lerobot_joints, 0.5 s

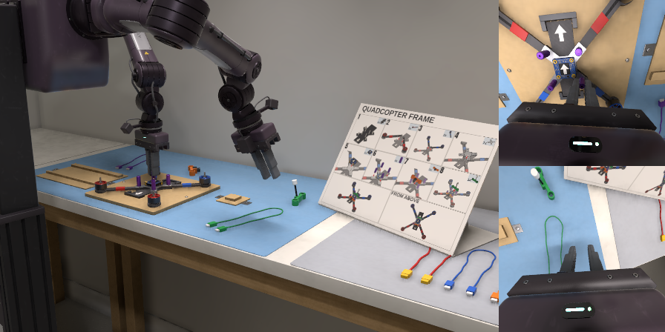R joints 95 104 -120 126 -56 -35 -77, 339 -453 131, 29 -25 -92, -4 -97 25, 22. L joints 99 -4 -135 107 -44 -3 -166, 321 -3 54, 0 1 -100, 3 100 1, 10. Torso joints 872. Base. Camera -601 -1292 494, 69 67 -26, 69 -72 -1
{"right_j1.pos": 95.1, "right_j2.pos": 104.1, "right_j3.pos": -120.4, "right_j4.pos": 126.0, "right_j5.pos": -55.9, "right_j6.pos": -34.7, "right_j7.pos": -76.5, "right_grip.pos": 20, "left_j1.pos": 99.0, "left_j2.pos": -4.1, "left_j3.pos": -134.7, "left_j4.pos": 106.9, "left_j5.pos": -44.4, "left_j6.pos": -3.4, "left_j7.pos": -165.5, "left_grip.pos": 10, "t1.pos": 872.3, "forward.pos": 0.0, "left.pos": 0.0, "turn_left.pos": 0.0}

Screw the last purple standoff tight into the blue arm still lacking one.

{"right_j1.pos": 95.2, "right_j2.pos": 104.0, "right_j3.pos": -120.3, "right_j4.pos": 126.1, "right_j5.pos": -56.1, "right_j6.pos": -34.8, "right_j7.pos": -76.3, "right_grip.pos": 20, "left_j1.pos": 98.1, "left_j2.pos": -3.1, "left_j3.pos": -133.5, "left_j4.pos": 106.7, "left_j5.pos": -45.8, "left_j6.pos": -3.7, "left_j7.pos": -160.3, "left_grip.pos": 23, "t1.pos": 872.2, "forward.pos": 0.0, "left.pos": -0.1, "turn_left.pos": 0.0}
